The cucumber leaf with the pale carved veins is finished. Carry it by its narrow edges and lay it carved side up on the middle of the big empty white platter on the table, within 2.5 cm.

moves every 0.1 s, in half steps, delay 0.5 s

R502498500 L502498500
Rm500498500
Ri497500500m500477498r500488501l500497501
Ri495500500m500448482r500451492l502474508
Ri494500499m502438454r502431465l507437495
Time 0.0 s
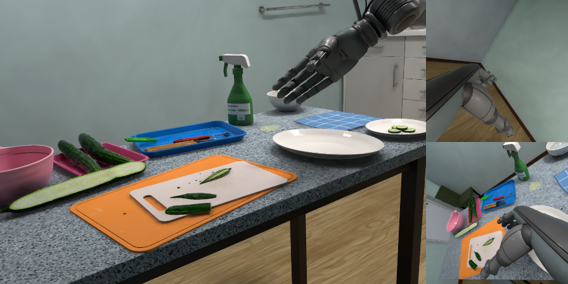C516 R541529472425539447464543583114t518487647i525624648m505625649r485625645l467623622e658497528 L602520262409539486483496598114t518513647i525376648m505376649r485375645l467377622e713523344

Rm503457450r503444438l509430461
Ri498502499m502483467r503476447l506458446
Rl501490460
Rm500499493l500501486
Ri499500500m500500495r500500498l500501494
R496502499502498498500t500503501i500496500m500500496
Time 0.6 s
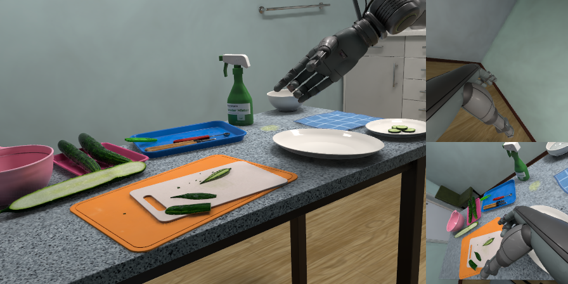C516 R541529472425540447464543583086t518487647i519621649m506560614r486559620l471570624e658497529 L602520262409539486483496598114t518513647i525376648m505376649r485375645l467377622e713523344

R488504498507494497500t500507501i500493500
R469512492515488495500t500510501i500491500
R445522488526480490500t500510500i500491500
R420534482535470486500t500510500i500490500
R404544479544464483500t500510500i500490498
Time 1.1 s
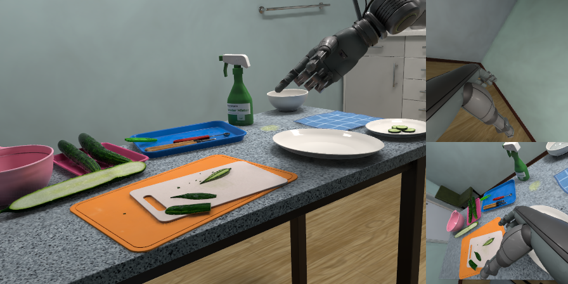C516 R541529472425540447464543583081t518487647i518620649m507552590r488547579l474546574e658497529 L602520262409539486483496598114t518513647i525376648m505376649r485375645l467377622e713523344

R395552475548462480500t500510500i500490492
R395556475550460480500t500510495i500490486
R399558474551460478500t500510488i501491484
R405560475551460478500t500509484i501492489
R415562475550460480500t501507485i501496495
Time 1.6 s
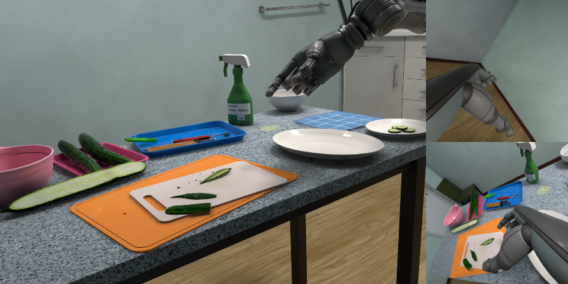C516 R533534470434551445457534584060t518501648i518606649m507552588r488547579l474546572e645499531 L602520262409539486483496598114t518513647i525376648m505376649r485375645l467377622e713523344

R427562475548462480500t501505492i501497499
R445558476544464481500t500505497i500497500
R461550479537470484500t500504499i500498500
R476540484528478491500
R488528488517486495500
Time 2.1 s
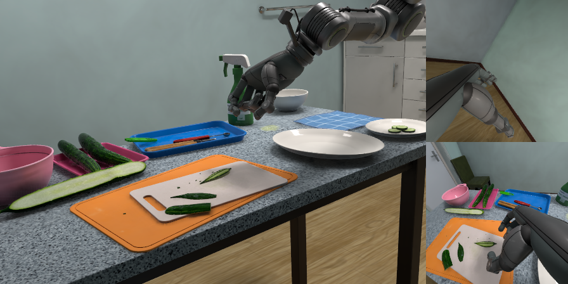C516 R511548465460578453436513576034t519519637i519588631m507552588r488547579l474546571e615503527 L602520262409539486483496598114t518513647i525376648m505376649r485375645l467377622e713523344

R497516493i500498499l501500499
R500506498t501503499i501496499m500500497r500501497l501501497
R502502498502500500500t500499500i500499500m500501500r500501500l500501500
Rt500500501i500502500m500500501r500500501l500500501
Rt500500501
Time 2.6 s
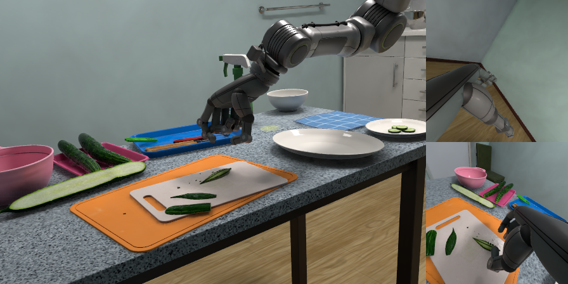C516 R500562461481594472419501559024t519526628i520584630m507552588r488547579l474546571e600508514 L602520262409539486483496598114t518513647i525376648m505376649r485375645l467377622e713523344

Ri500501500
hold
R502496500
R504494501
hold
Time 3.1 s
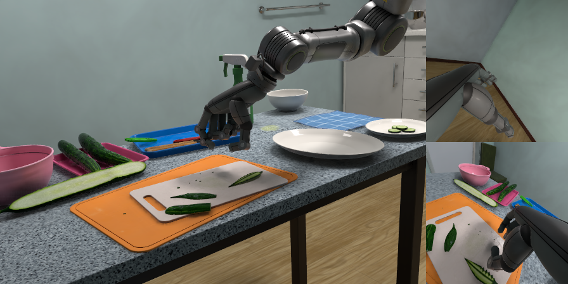C516 R499564460483595475418500557023t520527628i520583629m507552588r488548578l475547571e600509511 L602520262409539486483496598114t518513647i525376648m505376649r485375645l467377622e713523344

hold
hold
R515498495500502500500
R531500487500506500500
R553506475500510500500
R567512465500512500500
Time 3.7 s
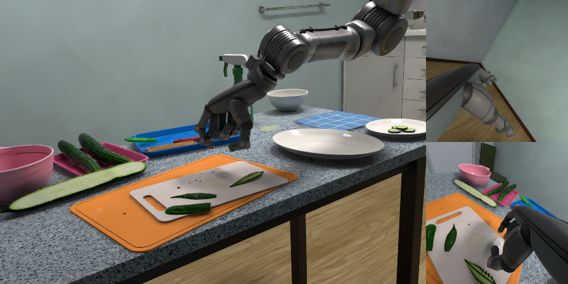C516 R499564460483595475418500557022t520528629i520584629m507552588r488548579l475546571e600509511 L602520262409539486483496598114t518513647i525376648m505376649r485375645l467377622e713523344

R570528460498514500500
R560540460498514500500
R536550468500512500500
R514550476t500502499i500499500
R500538486
R497524493t500504499i500497500m500500497r500500497l500500497
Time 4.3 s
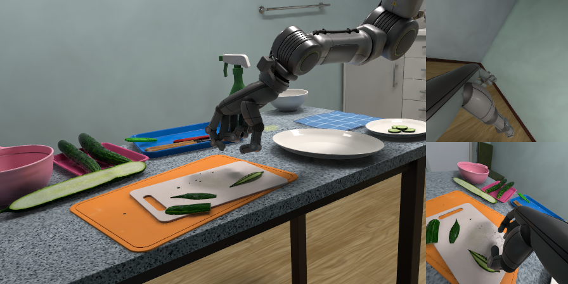C516 R506565457482595476420500561022t520528629i520584629m507552588r488548579l475546571e606513507 L602520262409539486483496598114t518513647i525376648m505376649r485375645l467377622e713523344

R498512498t500499500i500500501m500500501r499500500l501500500
Rt500501500i500498500m500500499r500501500l501500500
Rt500499500i500499500m500500501r500500502l500500501
Rt500501500i500498499r501500500
Rt500503499i500496499m500500497r500500497l500501497
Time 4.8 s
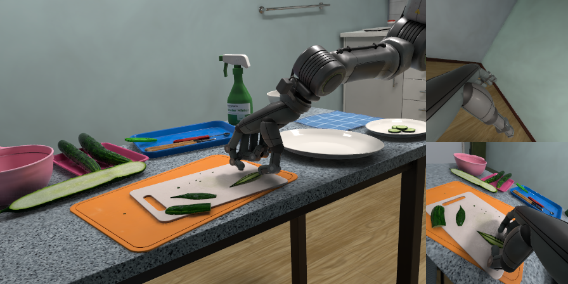C516 R514575450480595477425500566021t520529628i520583629m507552588r488548579l475546571e615519495 L602520262409539486483496598114t518513647i525376648m505376649r485375645l467377622e713523344

Rt500502500i500497500m500500501r500500501l501500500
Rt501504501i501496501r500500501
Ri501496501
Rt500503500i500495500l500500501
Rt500503500i500495500
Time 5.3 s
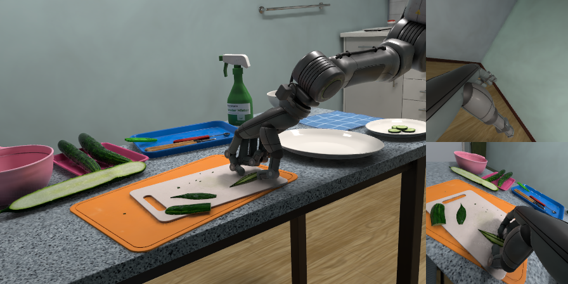C516 R513577450480595477425500566018t520530628i520581629m507552588r489548578l474546571e615519494 L602520262409539486483496598114t518513647i525376648m505376649r485375645l467377622e713523344

Rt500503500i500495500
Ri501495500
Rt500500499i500498499m500500499l500500499
Rt500502498i500497497m500500496r500500497l500500497
Rr500500496l501500497
